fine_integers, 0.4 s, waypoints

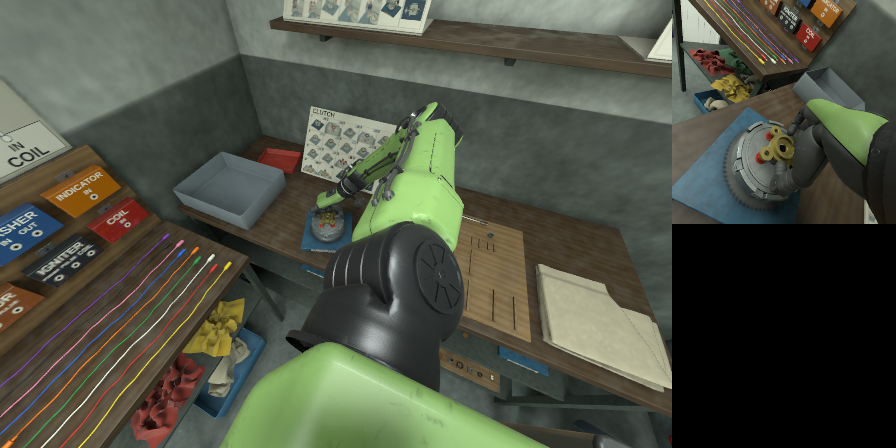R 327 -546 88, 1 1 -100, 93 36 2, 29, tips 16 16 107, 16 77 108, 6 43 74, -10 40 66. Base. Head -66 52. Camera 80 -69 739, 25 -56 -79, -91 -41 0
32693,-54564,8778,17739,25868,265,2891,1574,1646,10672,1592,7739,10781,609,4333,7375,-989,3997,6586,0,0,0,-11527,9089

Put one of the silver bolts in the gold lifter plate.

32681,-54506,10436,17740,25868,266,2918,1555,1701,10663,1572,7752,10783,611,4314,7292,-987,3997,6598,-3,0,3,-11523,9089
